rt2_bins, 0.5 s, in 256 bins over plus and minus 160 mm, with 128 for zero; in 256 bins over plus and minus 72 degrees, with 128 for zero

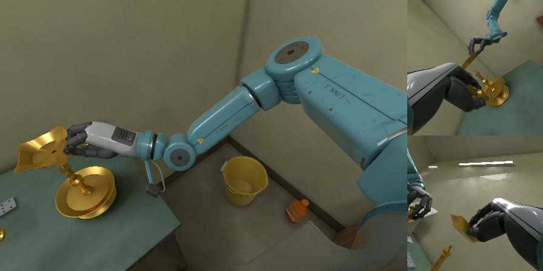R 484 88 249, 45 79 -41, 20 35 91, 0, tips 15 39 123, 23 53 125, 1 51 125. L 419 299 176, 25 -43 -87, -43 75 -50, 21, tips 15 -24 124, 21 -60 126, 4 -62 125. Base. Head -28 49. Camera 141 -39 572, 58 -30 -75, -46 -89 0

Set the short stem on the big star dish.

0 128 136 118 128 128 130 255 128 128 128 128 128 128 128 127 127 128 128 128 128 128 128 238 128 128 128 128 129 127 128 128 128 128 128 128 128 128
